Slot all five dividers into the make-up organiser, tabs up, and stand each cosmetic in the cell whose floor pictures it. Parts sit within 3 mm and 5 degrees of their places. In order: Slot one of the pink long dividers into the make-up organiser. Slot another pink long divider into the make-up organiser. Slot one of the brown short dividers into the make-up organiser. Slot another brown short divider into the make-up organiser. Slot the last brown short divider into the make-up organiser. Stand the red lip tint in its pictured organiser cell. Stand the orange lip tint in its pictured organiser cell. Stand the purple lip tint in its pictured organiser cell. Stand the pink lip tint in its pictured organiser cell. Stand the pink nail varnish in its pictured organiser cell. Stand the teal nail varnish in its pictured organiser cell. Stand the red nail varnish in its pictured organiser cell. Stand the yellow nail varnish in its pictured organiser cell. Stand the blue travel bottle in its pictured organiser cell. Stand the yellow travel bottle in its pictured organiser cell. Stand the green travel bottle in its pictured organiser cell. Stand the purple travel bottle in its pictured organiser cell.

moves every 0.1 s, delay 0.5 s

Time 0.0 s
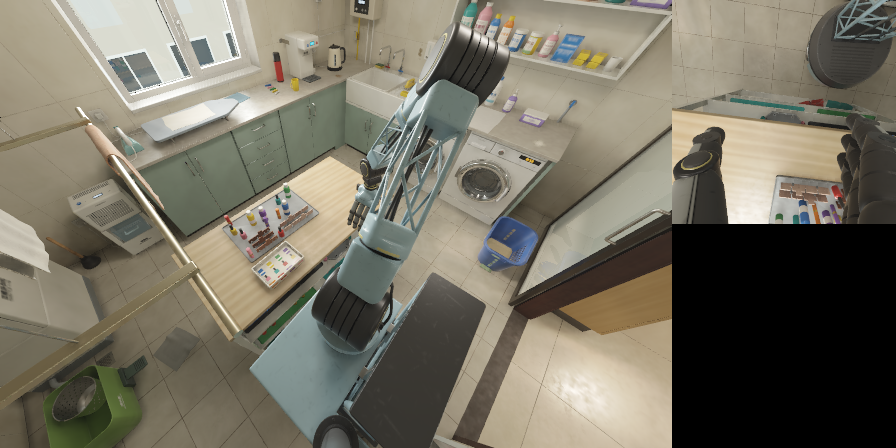C552 R539708427500600499437499422152t500408676i530590678m500590678r470590678e559540370 E449553

hold
R496500498500502500500t500503500i500497500m500497500r500497500
R491500496500505500500t500507500i500493500m500493500r500493500
R480501491500511500500t500510500i500490500m500490500r500490500
R468502485500518500500t500510499i500490499m500490499r500490499
R460502480500524500500t500509499i500490499m500490499r500490499
R456502478500526500500t500507500i500490500m500490500r500490500
R456502478500527500500t500506500i500490500m500490500r500490500
R456503479500527500500t500507500i500490500m500490500r500490500
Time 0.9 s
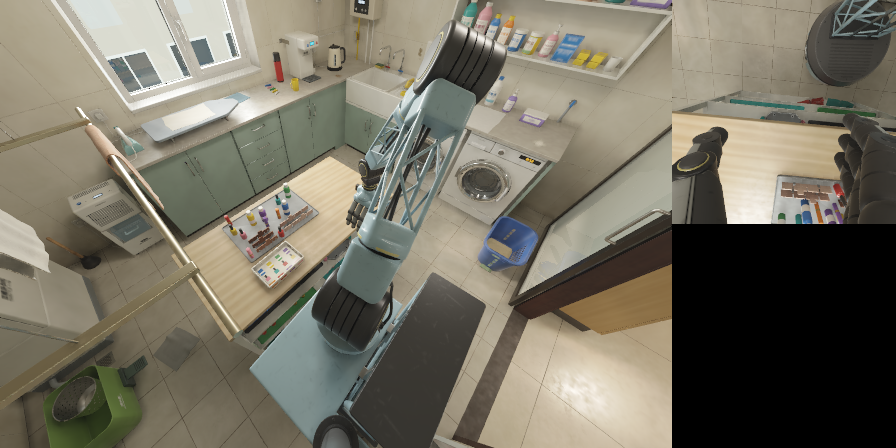C552 R537708426500600499434499425148t500413677i530584679m500584679r470584679e558539370 E449553

R456503479500527500500t500507500i500489500m500489500r500489500
R457503479500527500500t500508499i500489500m500489500r500489500
R458502479500527501500t500509499i500489500m500489500r500489500
R458502480500526501500t500509500i500489500m500489500r500489500
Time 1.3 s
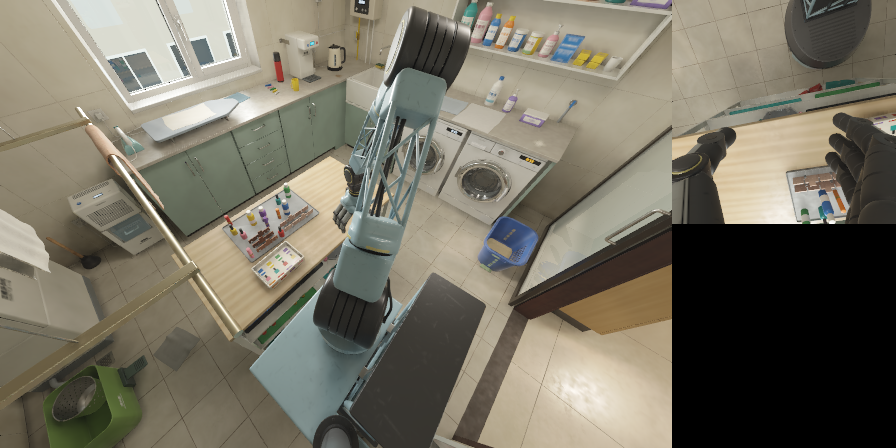C552 R521709418500600500413500451124t500423676i530571678m500571678r470571678e542535373 E449553

R458502480499526500500t500509500i500489500m500489500r500489500
R457503480499526500500t500510500i500489500m500489500r500489500
R457503479500526500500t500510500i500488500m500488500r500488500
R457503478500528500500t500510500i500488500m500488500r500488500
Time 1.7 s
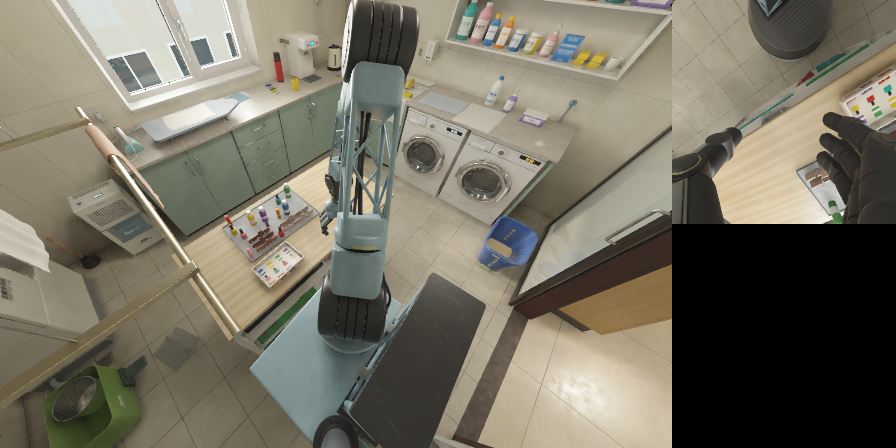C552 R506710411500600500402500483105t500431676i530559678m500559678r470559678e521532374 E449553

R456502478500530500500t500510500i500488500m500488500r500488500
R458503480500529501500t500511500i500489500m500489500r500489500
R464502482500527501500t500512500i500489500m500489500r500489500
R473502486500521500500t500512500i500489500m500489500r500489500
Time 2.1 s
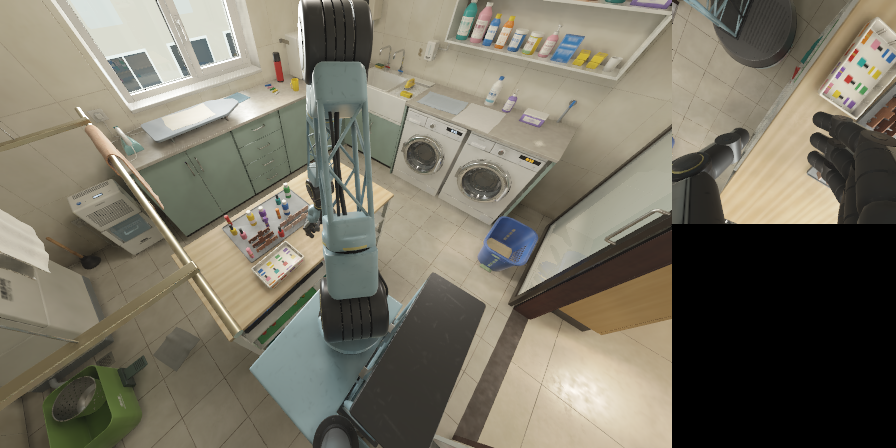C552 R489711403500600500402500520082t500441676i530546678m500546678r470546678e502531372 E449553

R481501491500514500500t500512500i500489500m500489500r500489500
R489501495500508500500t500512500i500495500m500495500r500495500
Rt500512500i500495500m500495500r500495500
Rt500512500
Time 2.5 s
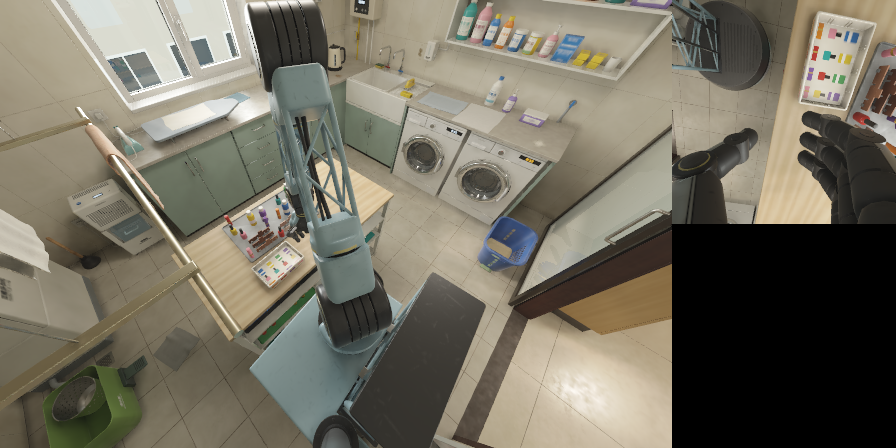C552 R470712393500600500421500561052t500454676i530530678m500530678r470530678e484531367 E449553

Rt500505500i500499500m500499500r500499500
Rt500507498i500495499m500495499r500495499
Rt500502500i500499500m500499500r500499500
R500499500t500505500
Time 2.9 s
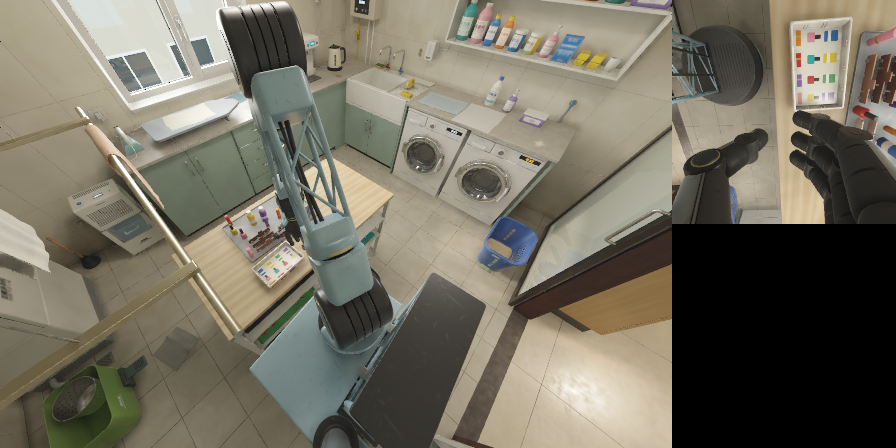C552 R463713390501600500434500575028t500468676i530519678m500519678r470519678e474531364 E449553

Rt500506498i500498499m500498499r500498499
Rt500501500i500501500m500501500r500501500e504501496
Rt500500501i500501500m500501500r500501500e506502494
Rt500500501e506503491
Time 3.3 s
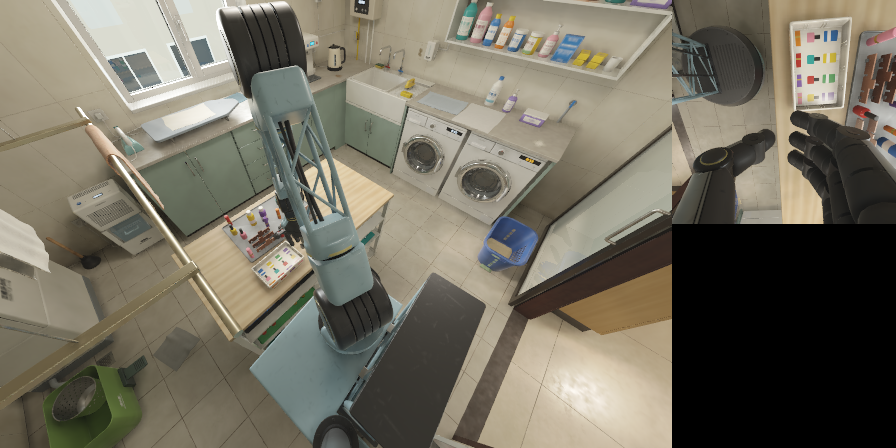C552 R463713390500600500434500575017t500476676i530517678m500517678r470517678e474531364 E449553

Re505502489
Re505503488
R500499500e506504487
Re507505485
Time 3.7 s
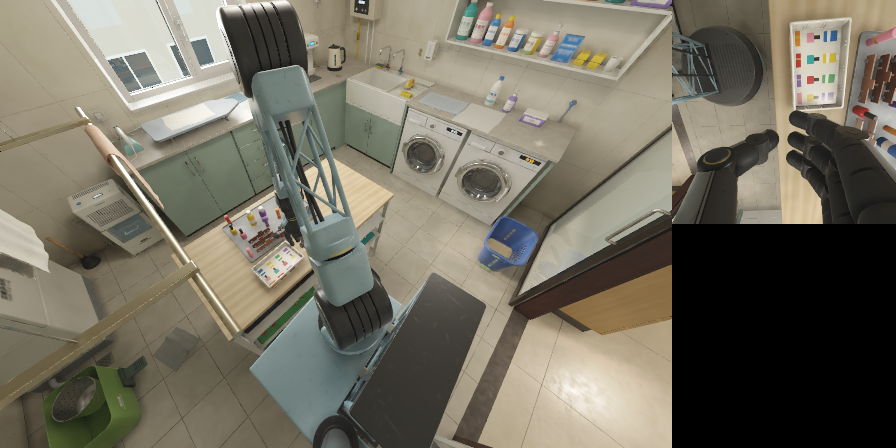C552 R463712390500600500434500575011t500481675i530515678m500515678r470515678e475530363 E449553

Re507506483
Re508507482
Re509508481
Re509509480
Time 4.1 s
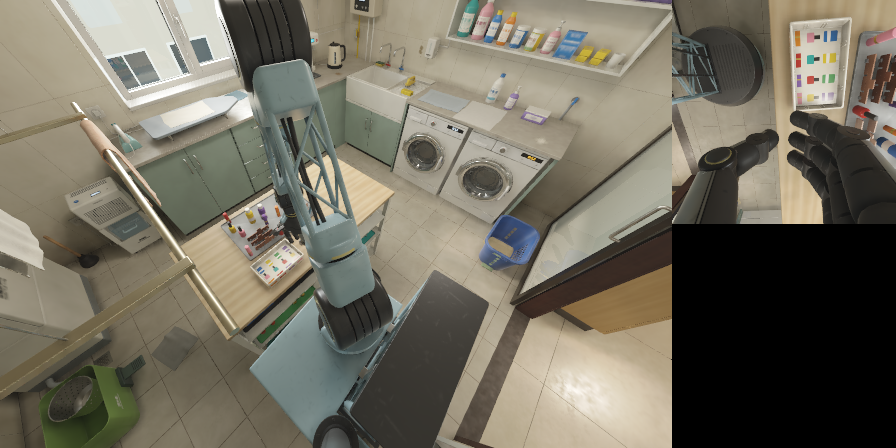C552 R463706390500600500434500575012t500481676i530516678m500516678r470516678e477526359 E449553

Re509510480
Re509510480
Re510511481
Re510511481
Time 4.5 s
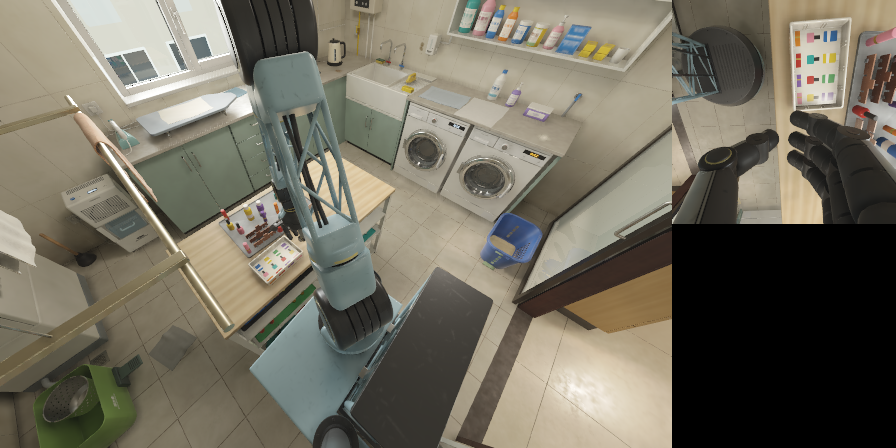C552 R463700390500600500434500575012t500481676i530516678m500516678r470516678e480522353 E449553

Re509512481
Re509512481
Re509513482
Re510513482
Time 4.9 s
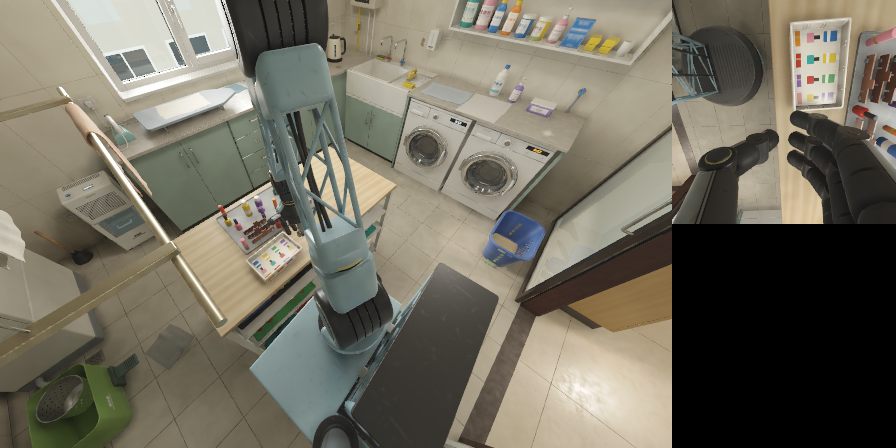C552 R463691390500600500434500575012t500481676i530516678m500516678r470516678e484516345 E449553

Re509514482
Re509515482
Re510515483
R501501500e510515484
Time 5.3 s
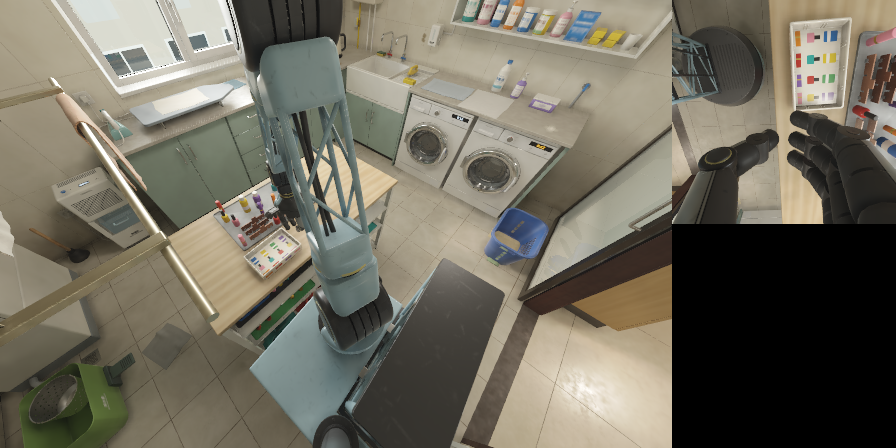C552 R463682390500600500434500575012t500481676i530516678m500516678r470516678e488512337 E449553

Re509516484
Re508517484
Re508515485
Re506512489
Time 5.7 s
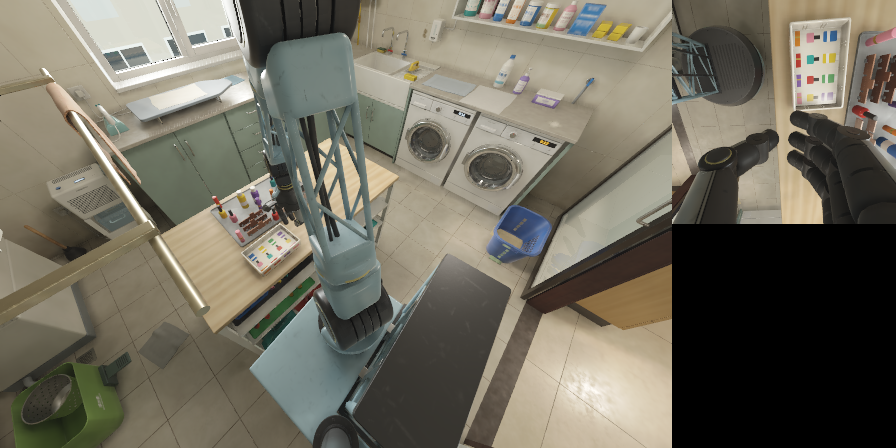C552 R463672390500600500434500575012t500481676i530516678m500516678r470516678e492507329 E449553

Re504509492
R500501500e503507495
Re502506496
hold
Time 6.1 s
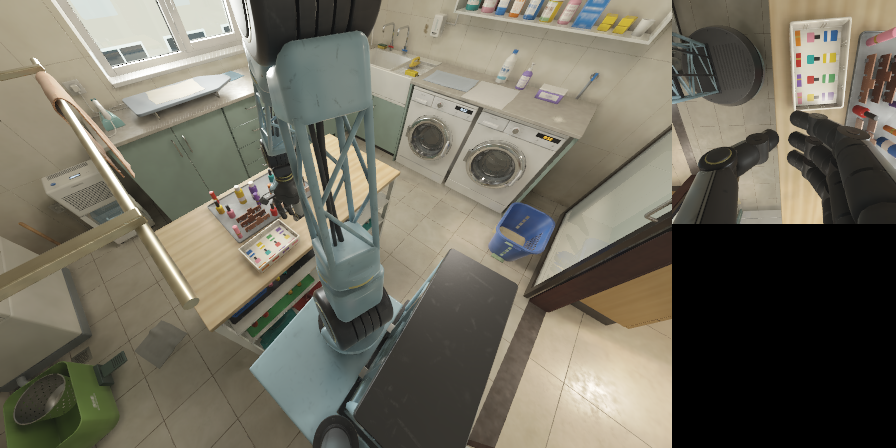C552 R463663390500600500434500575012t500481676i530516678m500516678r470516678e496505323 E449553

hold
hold
hold
hold
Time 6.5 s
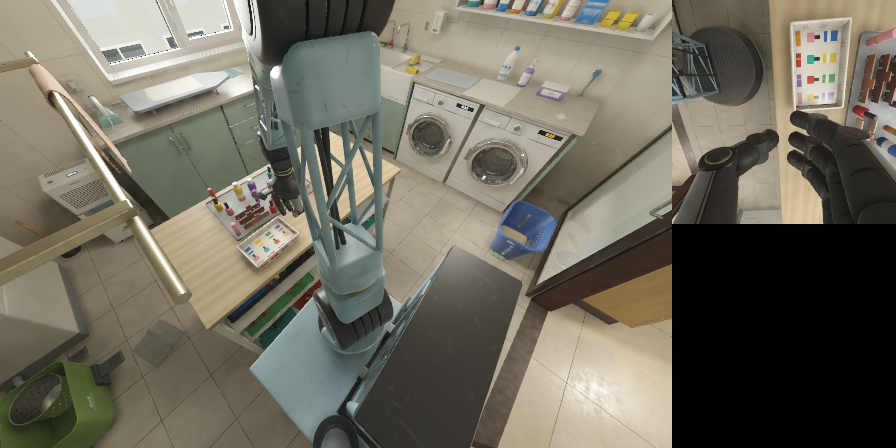C552 R463659390500600500434500575012t500481676i530516678m500516678r470516678e498504319 E449553

B500500497
B500500492
B500500486
B500500480
B500500475
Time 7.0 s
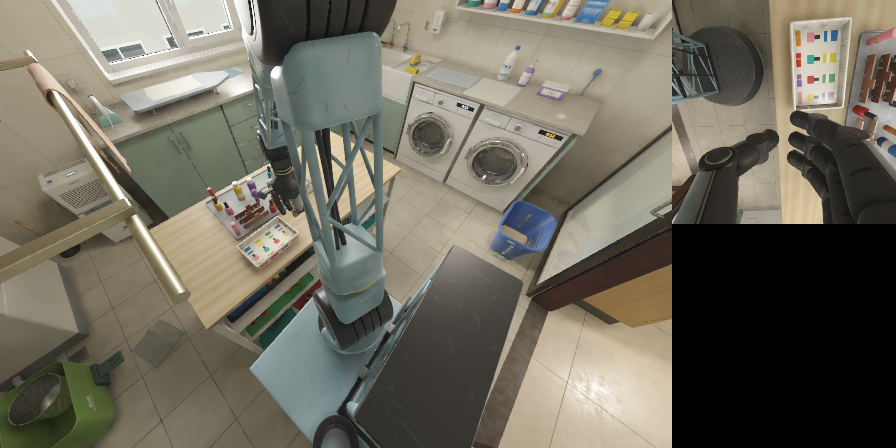C552 R463658390500600500434500575012t500481676i530516678m500516678r470516678e498505318 E449553

B500500469
R501500500 B500500463
R501500500500501500500 B500500458
B500500453
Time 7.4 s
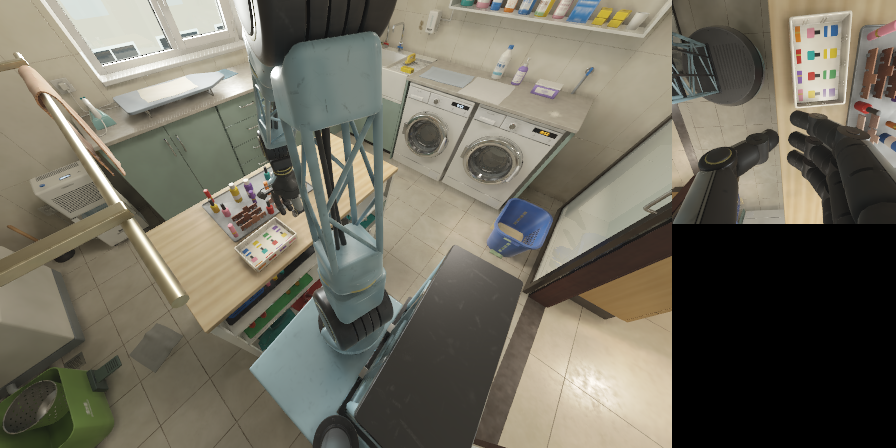C552 R463658390500600500434500575012t500481676i530516678m500516678r470516678e498505318 E449553

B500500448
B500500443
B500500439
R501500501 B500500435
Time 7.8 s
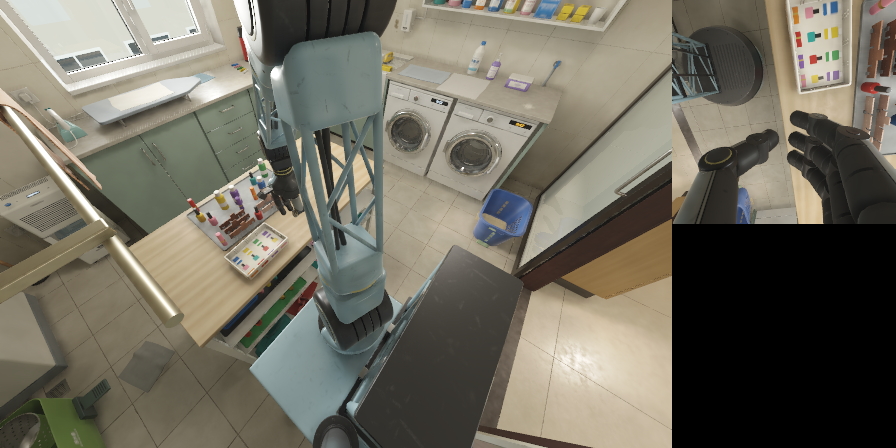C552 R463658390500600500434500575012t500481676i530516678m500516678r470516678e498505318 E449553

B500500431
B500500427
B500500424
B500500421
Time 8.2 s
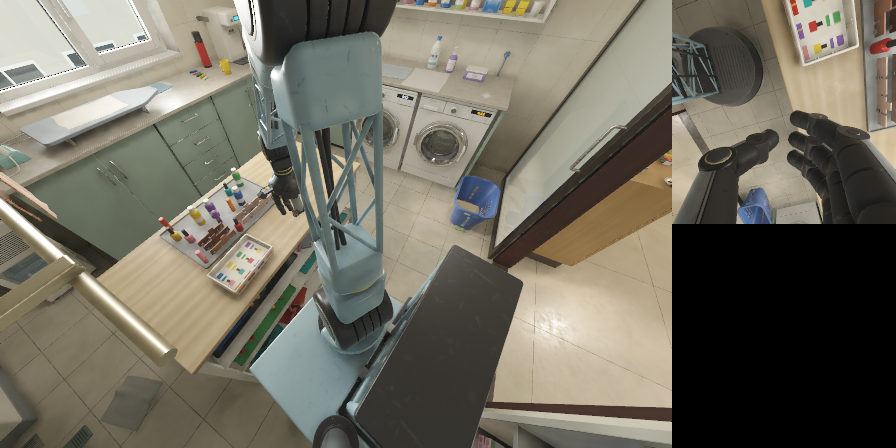C552 R463658390500600500434500575012t500481676i530516678m500516678r470516678e498505318 E449553

B500500419
B500500417
B500500415
B500500413
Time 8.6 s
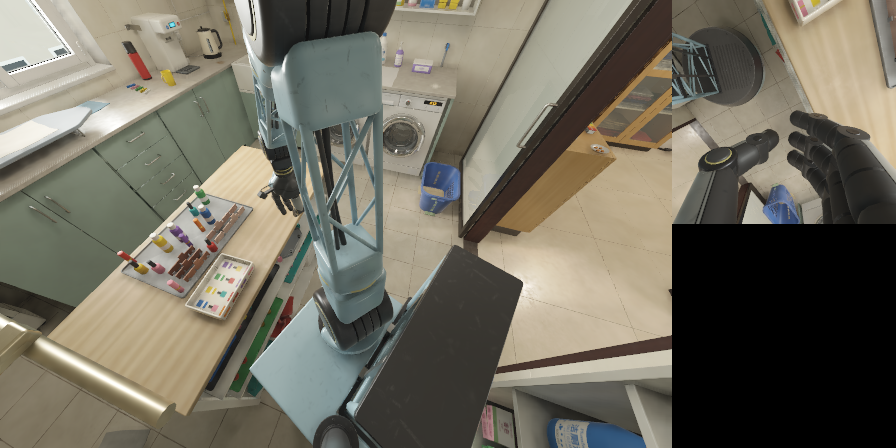C552 R463658390500600500434500575012t500481676i530516678m500516678r470516678e497505317 E449553

B500500412
B500500412
B500500413
B500500413
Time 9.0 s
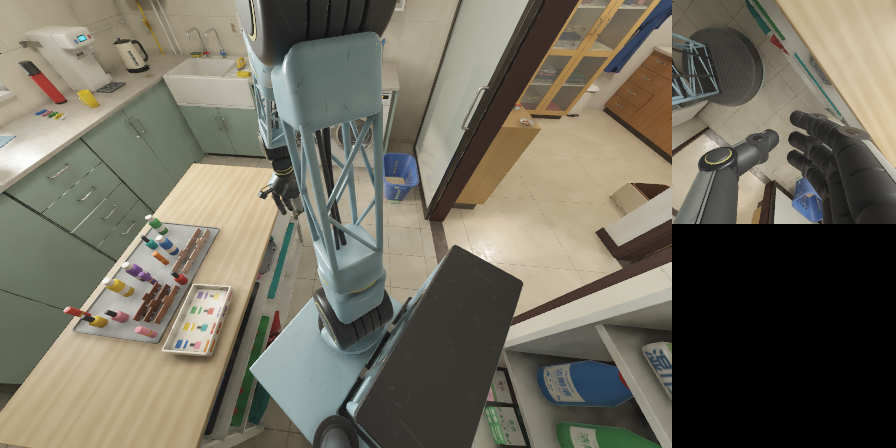C552 R463658390500600500434500575012t500481676i530516678m500516678r470516678e498505318 E449553

B500500413
B500500414
B500500416
B500500418
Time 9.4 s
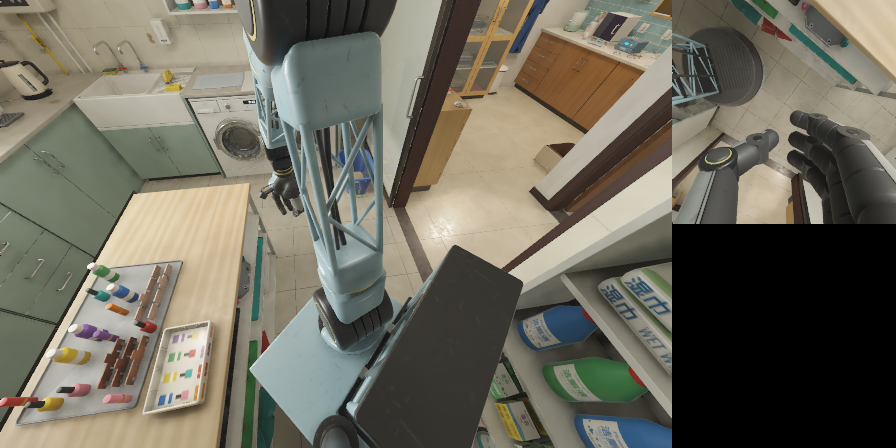C552 R463658390500600500434500575012t500481676i530516678m500516678r470516678e498505318 E449553

B500500420
B500500423
B500500426
B500500429
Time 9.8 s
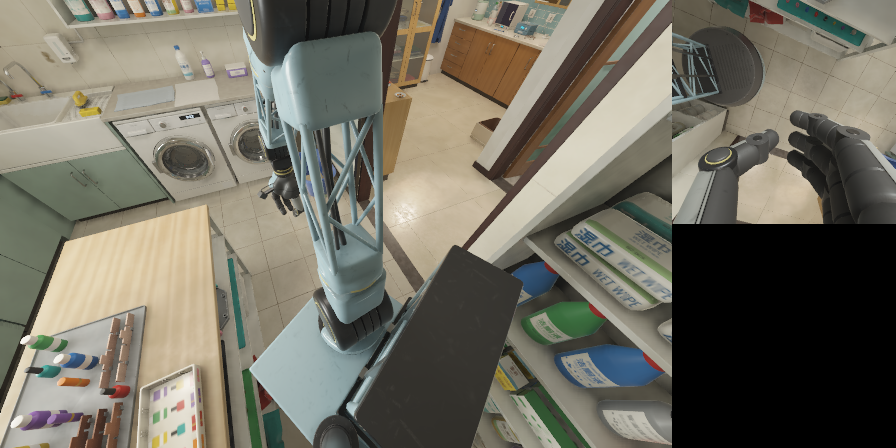C552 R463658390500600500434500575012t500481676i530516678m500516678r470516678e498505318 E449553

B500500433
B500500437
B500500441
B500500445
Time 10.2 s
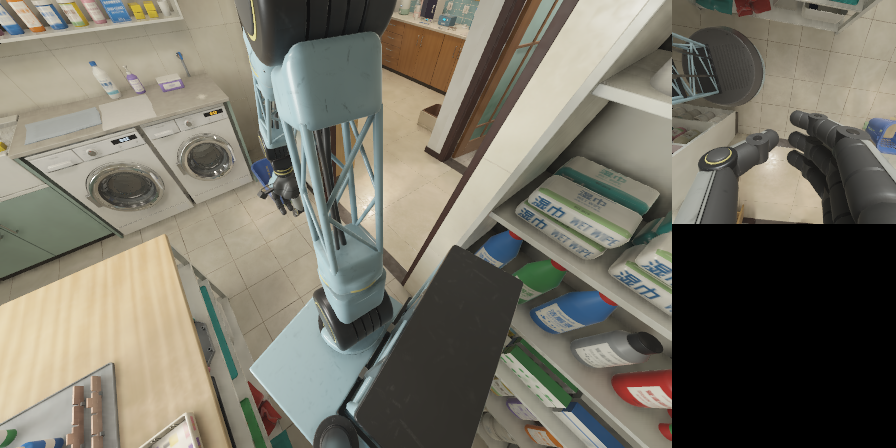C552 R463658390500600500434500575012t500481676i530516678m500516678r470516678e497505317 E449553

B500500450
R499500499 B500500456
B500500461
B500500466
